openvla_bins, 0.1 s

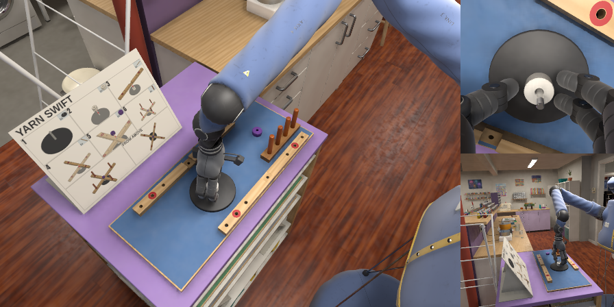R -50 88 990, -1 59 81, -26 78 -57, 44, tips 0 -34 177, 15 32 178, -15 32 178. Camera 908, 0 -59 -81

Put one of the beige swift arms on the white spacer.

128 123 121 128 128 128 57 128 128 128 128 128 128 128 128 128
